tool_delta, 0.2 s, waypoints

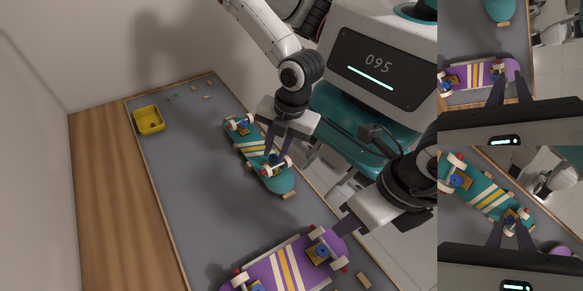R 141 485 343, 0 100 0, 84 0 -55, 29. L 244 444 135, -1 100 0, 90 0 43, 23. Base. Camera 588, -2 79 61, 100 2 0

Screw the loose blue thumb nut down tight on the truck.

R500500501500500444500 L500500500 B500500500
